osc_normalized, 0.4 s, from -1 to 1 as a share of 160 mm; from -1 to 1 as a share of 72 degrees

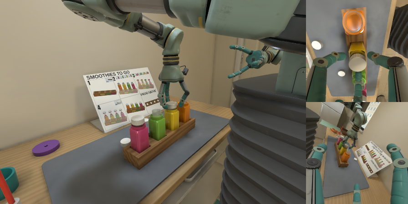R 424 -222 288, 15 99 -8, 99 -15 1, 142, tips 0 -82 147, 71 41 147, -71 41 147. L 430 148 157, 0 0 -100, -70 -71 0, 56, tips 0 36 147, 30 -20 147, -33 -15 146. Base. Camera -34 446 346, 86 -40 -31, -44 -90 -5

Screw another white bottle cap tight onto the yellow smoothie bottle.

[0.000, 0.000, 0.000, 0.000, 0.000, 0.000, -1.00, 0.000, 0.000, 0.000, 0.000, 0.000, 0.000, 0.000, 0.000, 0.000, 0.000, 0.000, 0.000, 0.000, 0.000, 0.000, 0.51, 0.000, -0.083, 0.000, -0.066, 0.049, -0.001, 0.082, 0.026, 0.001, 0.000, 0.000, 0.000]
